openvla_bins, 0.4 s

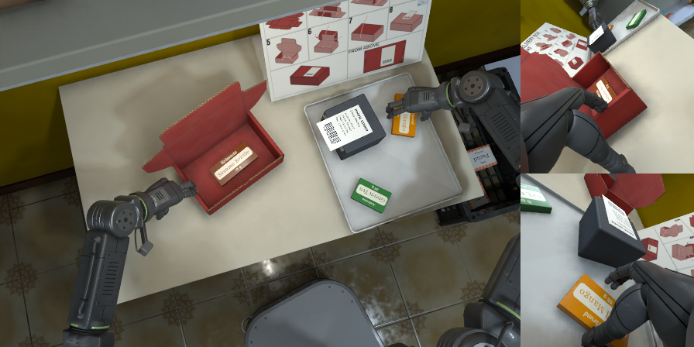R 373 -147 1074, -1 21 98, -99 -14 2, 72, tips 13 -3 105, 20 82 105, 5 82 105, -9 34 55, -18 33 50. L -194 69 974, 0 20 98, -78 62 -12, 81, tips 13 10 103, 20 -89 104, 6 -90 105, -9 -34 55, -18 -33 50. Base. Camera 1052, 0 -21 -98

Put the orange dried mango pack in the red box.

128 129 132 128 128 128 228 128 128 128 128 128 128 128 128 128 128 128 128 128 128 128 128 128 128 128 128 128 255 128 128 128 128 128 128 128 128 128 128 128 128 128 128 128 128 128 128
